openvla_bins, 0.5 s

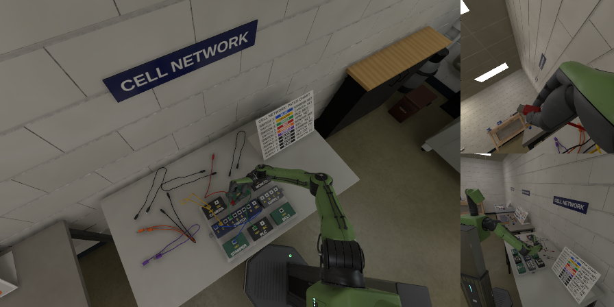R 14 218 1003, -36 88 -32, -82 -46 -34, 2, tips 18 36 124, 16 60 125, 7 45 62, -10 43 56. Base. Camera 2116, 2 -42 -91

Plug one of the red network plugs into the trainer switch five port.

120 149 140 198 131 142 0 127 128 128 128 128 128 128 128 128 128 128 128 128 128 128
